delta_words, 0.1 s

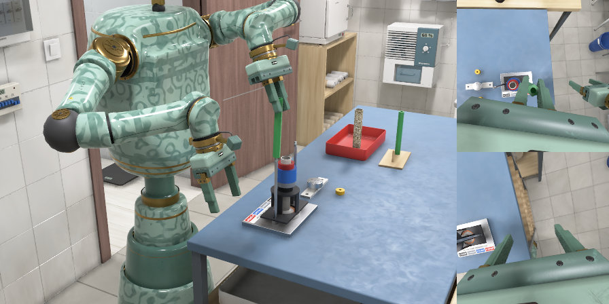R -17 570 1151, 26 96 -15, -51 1 -86, 85. L 123 409 1332, 30 90 -33, -73 -1 -68, 17. Base. Camera 753, -1 37 93, 100 2 0

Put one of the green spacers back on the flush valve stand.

R right 0 L right 1 down 5 close 17 B500500500
